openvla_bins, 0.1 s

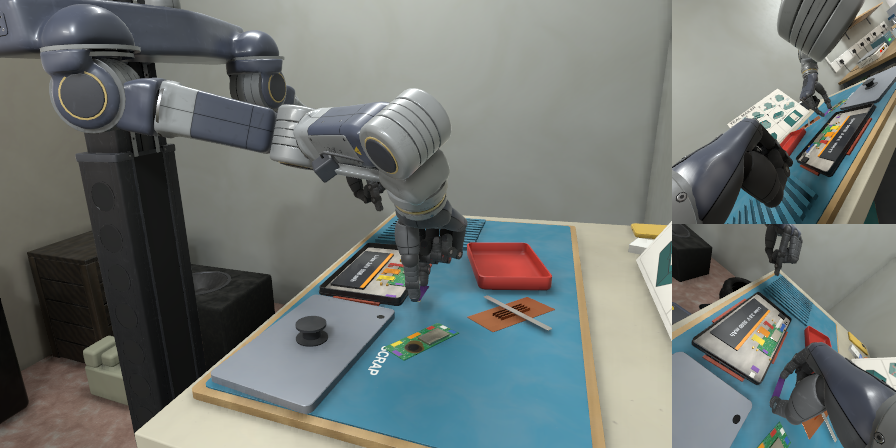R 110 78 615, 5 96 28, 41 -28 87, 18, tips 15 24 124, 15 70 125, 6 45 63, -10 42 56, -22 41 51. L 81 -36 873, 36 89 -29, -37 42 83, 0, tips 21 -44 80, 17 -47 124, 6 -44 75, -10 -40 66, -22 -39 60. Base. Camera 1140, -5 -96 -28

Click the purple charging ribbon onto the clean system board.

124 126 137 128 128 128 8 128 128 128 128 128 128 128 128 128 128 128 128 128 128 128 128 128 128 128 128 128 0 128 128 128 128 128 128 128 128 128 128 128 128 128 128 128 128 128 128
